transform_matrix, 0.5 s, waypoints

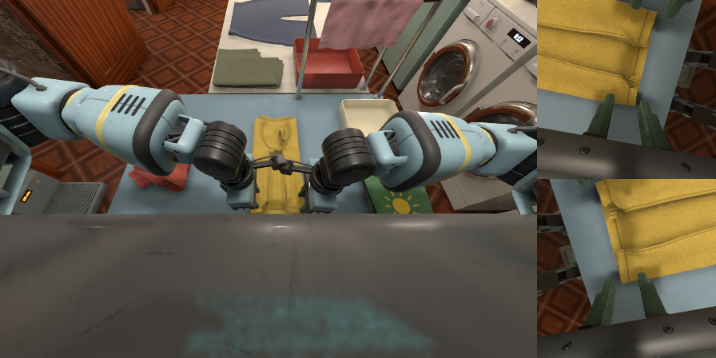R 326 -93 870, -1 17 -99, 100 0 -1, 32. L 333 36 880, 0 -19 -98, -100 1 0, 32. Base. Head 0 63. Camera 165 0 1318, 45 0 -89, 0 -100 0
right matrix: 0.005 1.000 -0.007 0.326 0.986 -0.004 0.166 -0.093 0.166 -0.007 -0.986 0.870; gripper: 0.032
left matrix: -0.012 -1.000 0.002 0.333 -0.982 0.011 -0.189 0.036 0.189 -0.004 -0.982 0.880; gripper: 0.032
base: 0.000 0.000 0.000
head: -0.001 1.101

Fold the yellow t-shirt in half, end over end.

right matrix: 0.005 1.000 -0.008 0.321 0.986 -0.004 0.166 -0.083 0.166 -0.008 -0.986 0.821
left matrix: -0.011 -1.000 0.001 0.322 -0.982 0.011 -0.189 0.033 0.189 -0.003 -0.982 0.820
